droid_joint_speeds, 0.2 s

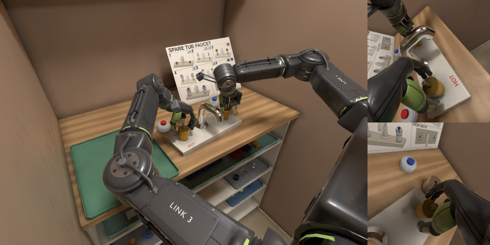R joints 107 39 -105 97 73 -108 126, 514 -270 64, 0 0 -100, 28 -96 0, 55, tips 15 12 124, 23 82 125, 6 82 126, -10 40 66, -22 39 60. L joints 88 11 -75 59 109 -78 -50, 539 -41 69, -1 0 -100, 13 99 0, 55, tips 15 -12 124, 24 -81 125, 6 -82 125, -10 -41 66, -21 -40 59. Torso joints 307. Base. Camera 111 354 505, 60 -56 -57, -69 -72 -1

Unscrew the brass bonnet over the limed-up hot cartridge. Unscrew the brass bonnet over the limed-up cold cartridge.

[0.24, -0.28, -0.38, -0.38, 0.53, -0.07, 0.62, 0.43, 0.000, 0.000, 0.000, 0.000, 0.000, 0.000, 0.000, 0.000, 0.000, 0.000, 0.000, 0.000, 0.000, 0.000, 0.000, 0.06, -0.35, 0.07, -0.72, 0.22, -0.59, -1.03, 0.43, 0.000, 0.000, 0.000, 0.000, 0.000, 0.000, 0.000, 0.000, 0.000, 0.000, 0.000, 0.000, 0.004, 0.003, 0.005, -0.008, 0.000, 0.000, 0.00]
